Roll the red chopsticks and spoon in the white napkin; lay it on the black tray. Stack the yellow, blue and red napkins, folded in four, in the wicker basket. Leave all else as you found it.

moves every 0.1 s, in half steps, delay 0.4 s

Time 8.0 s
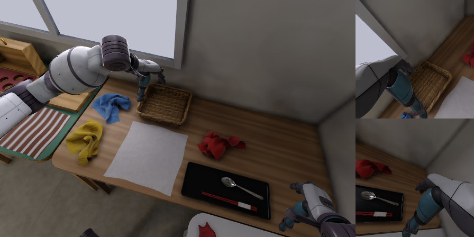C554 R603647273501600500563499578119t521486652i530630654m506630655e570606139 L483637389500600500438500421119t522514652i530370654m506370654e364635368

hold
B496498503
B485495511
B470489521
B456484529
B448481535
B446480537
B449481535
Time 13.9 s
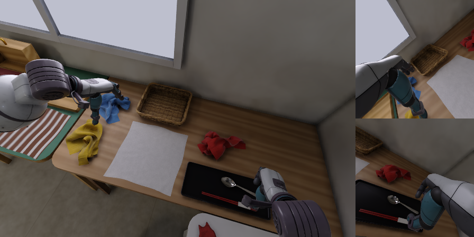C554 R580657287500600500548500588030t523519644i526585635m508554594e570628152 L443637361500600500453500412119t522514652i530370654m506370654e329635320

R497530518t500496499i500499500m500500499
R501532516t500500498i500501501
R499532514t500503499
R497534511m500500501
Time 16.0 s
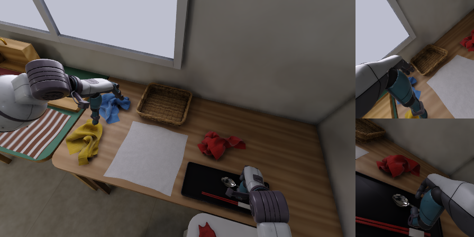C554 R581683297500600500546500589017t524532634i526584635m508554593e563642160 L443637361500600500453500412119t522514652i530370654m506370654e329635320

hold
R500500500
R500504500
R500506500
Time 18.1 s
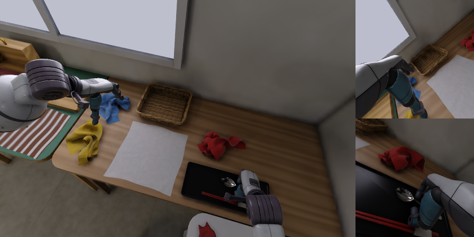C554 R581692297500600500544500590016t524532634i526583635m508554593e562644159 L442637361500600500453500412119t522514652i530370654m506370654e329635320

Ri499500500
Rt500502499i500498500
R500496500t500505499i500495500
R500492500t500505500
Ri501495500
Ri501495500
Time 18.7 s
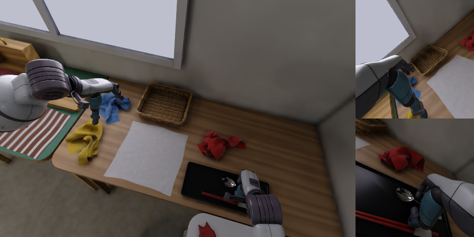C554 R581692297500600500544500590016t524532634i526584635m508554593e562644159 L443637361500600500453500412119t522514652i530370654m506370654e329635320

Rt500501500i501495500
Rt500502500i500495500
Rt500503500i500495500
Rt500504500i500495500
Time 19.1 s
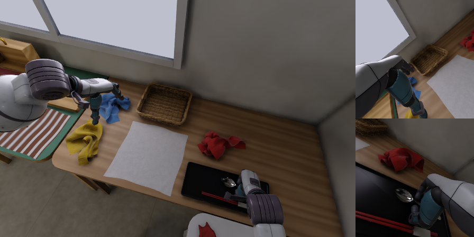C554 R581691297500600500544500590008t524537633i526578635m508554593e562644159 L443637361500600500453500412119t522514652i530370654m506370654e329635320

Rt500504500i501495500
Rt500504500i501495500
Rt500504500i501495500
Rt500505500
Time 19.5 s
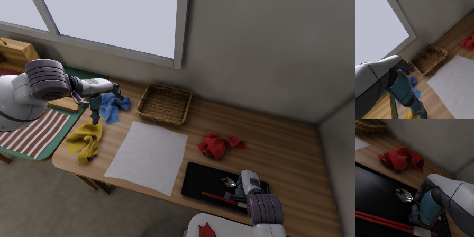C554 R581691297500600500544500590003t524540634i527572635m508554593e562644159 L443637361500600500453500412119t522514652i530370654m506370654e329635320

Rt500501499i500499499
Rt500503497i500497497m500500497
Rt501505496i501494496m500499496
Rt501506497
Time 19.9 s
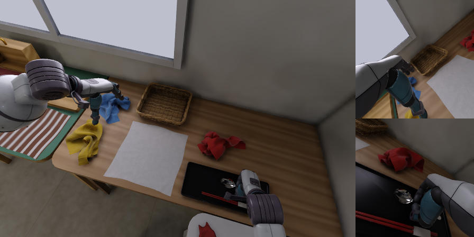C554 R581691297500600500544500590000t524544634i528567636m508554593e562644159 L443637361500600500453500412119t522514652i530370654m506370654e329635320

Rt501506498i501494498m500500496
Rm500500496
Rt501505499m500500496
Rt501505499i501495498m500500496
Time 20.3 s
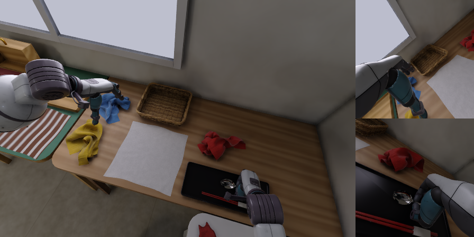C554 R581691297500600500544500590000t524545632i528565634m508554590e562644159 L443637361500600500453500412119t522514652i530370654m506370654e329635320

R500498500t501506498m500500496
R500492500m500500496
R500486500i501495497m500500496
R500482500m500501497
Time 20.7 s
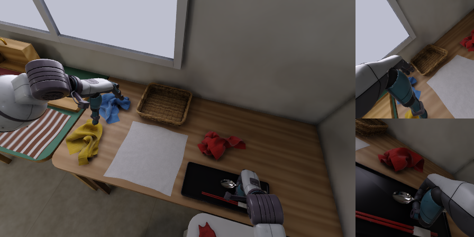C554 R581691297500600500544500590000t524548632i528563634m508554585e562644159 L443637361500600500453500412119t522514652i530370654m506370654e329635320

R500482500
R500482500t500505499i500496498m500502499
R500484500t500502500i500498499
R502484499m500500501
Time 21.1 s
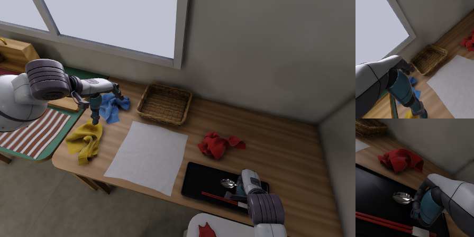C554 R581689297500600500544500590000t524548632i528563635m508554580e563644159 L443637361500600500453500412119t522514652i530370654m506370654e329635320

R502482499
R500482500m500499502
R500484500
hold
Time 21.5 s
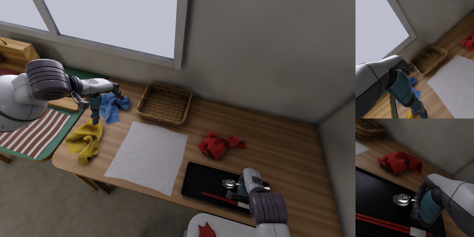C554 R581686297500600500544500590000t524548633i528564635m508556579e563642160 L443637361500600500453500412119t522514652i530370654m506370654e329635320

R500498500501500502500m500500501
hold
R500500500
R497498502
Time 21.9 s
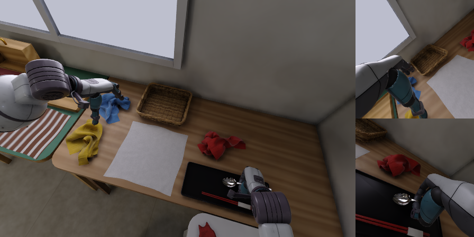C554 R581682297500600500544500590000t524548633i528564635m508555581e564641160 L443637361500600500453500412119t522514652i530370654m506370654e329635320

R480492505
R464488510
R458484512
R458486512
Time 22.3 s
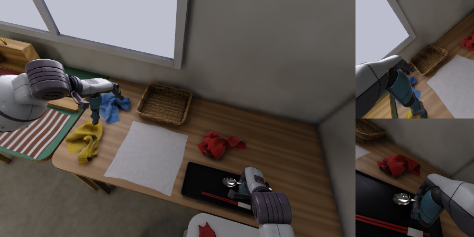C554 R581682297499600500544500590000t524548633i528564635m508555581e564641159 L443637361500600500453500412119t522514652i530370654m506370654e329635320

R455490511
R453494512
R453498512
R452500513
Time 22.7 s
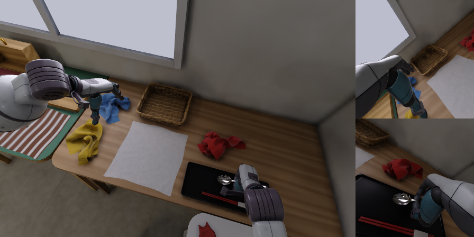C554 R574680299500600500544500590000t524548633i528564635m508555581e564642161 L443637361500600500453500412119t522514652i530370654m506370654e329635320

R449500513
R447500514
R447500514
R444498516e491514524
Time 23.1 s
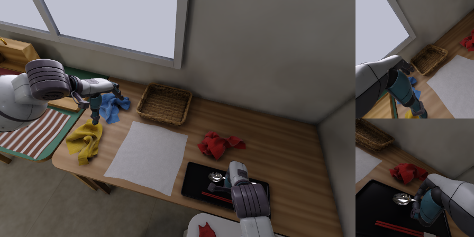C554 R564679301499600500544500590000t524548633i528564635m508555581e562645164 L443637361500600500453500412119t522514652i530370654m506370654e329635320

R444498516
R439500516
R439500516
R437500515
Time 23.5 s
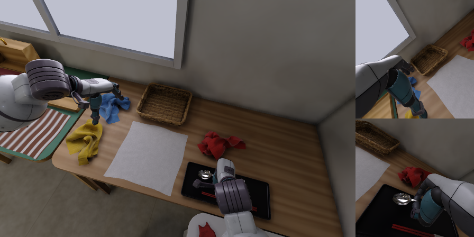C554 R553679304499600500544500590000t524548633i528564635m508555581e560649169 L443637361500600500453500412119t522514652i530370654m506370654e329635320

R438498517
R435500516
R436500518
R436500518
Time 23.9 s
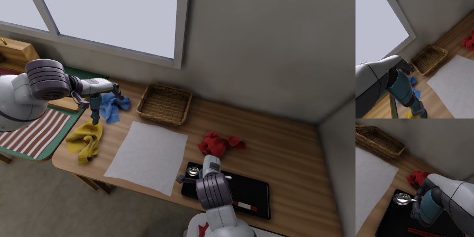C554 R541679308499600500544500590000t524548633i528564635m508555581e557653175 L443637361500600500453500412119t522514652i530370654m506370654e329635320

R437500515e481514538
R437500515
R438500517t501503499
R438502517
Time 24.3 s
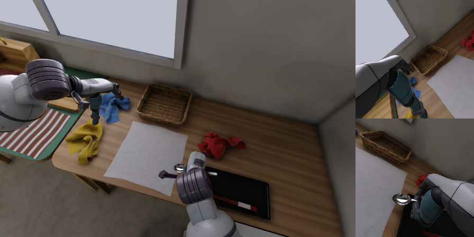C554 R527679312499600500544500590000t524548633i528564635m508555581e552658182 L443637361500600500453500412119t522514652i530370654m506370654e329635320

R439502516
R441502515
R444502516
R443504514
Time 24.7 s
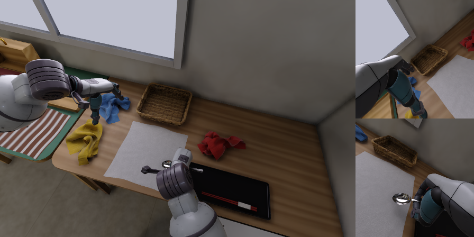C554 R514679315499600500544500590000t524548633i528564635m508555581e547662190 L443637361500600500453500412119t522514652i530370654m506370654e329635320

R446504515e476510534
R447504514
R452504513
R449506513
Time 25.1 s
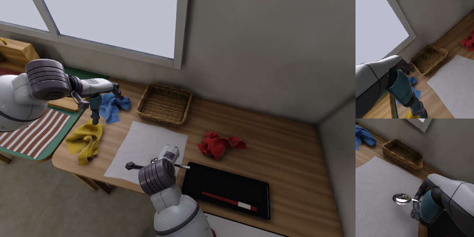C554 R502680318499600500544500590000t524548633i528564635m508555581e541666198 L443637361500600500453500412119t522514652i530370654m506370654e329635320

R453504512
R453504512
R455506511
R455506511
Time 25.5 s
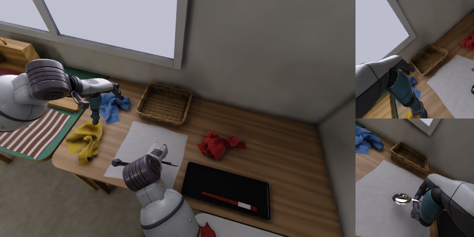C554 R491681321499600500544500590000t524548633i528564635m508555581e536668205 L443637361500600500453500412119t522514652i530370654m506370654e329635320

R457504510e478504525
R464504510501500497500
R478502506
hold
